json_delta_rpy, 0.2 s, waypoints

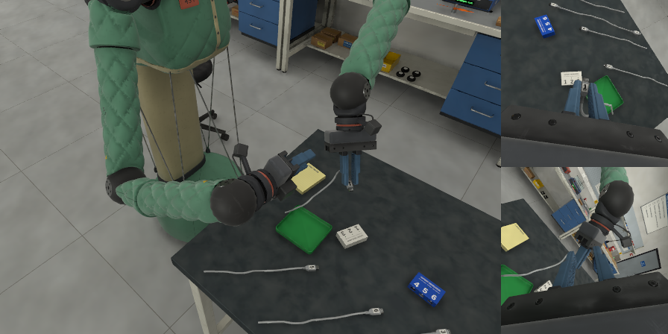R 766 -270 279, 11 98 -13, 31 9 95, 30. L 845 -178 196, 41 -39 -82, -67 -74 1, 13. Camera 1034 -760 824, -46 52 -72, 75 66 0

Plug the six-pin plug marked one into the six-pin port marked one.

{"right": {"position": {"x": 1.5, "y": 28.6, "z": -10.5}, "rotation": {"roll": -0.2, "pitch": -1.5, "yaw": 3.5}}, "left": {"position": {"x": -11.7, "y": 11.9, "z": 10.5}, "rotation": {"roll": -3.0, "pitch": -1.3, "yaw": -8.0}, "grip": 0.00}}
